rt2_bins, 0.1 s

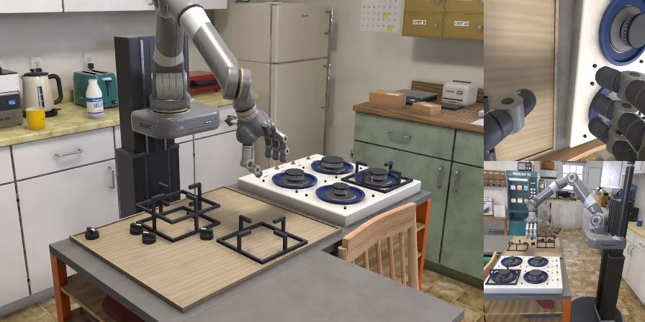R 596 -52 172, 0 45 -89, 1 89 45, 58, tips 0 -42 176, 30 39 178, 0 39 178, -30 39 178. Base. Camera 1625 -1164 645, -68 67 -30, 70 71 0

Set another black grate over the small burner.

0 122 110 128 127 128 127 158 128 128 128 128 128 128 128 128 128 128 128 128 128 128 128
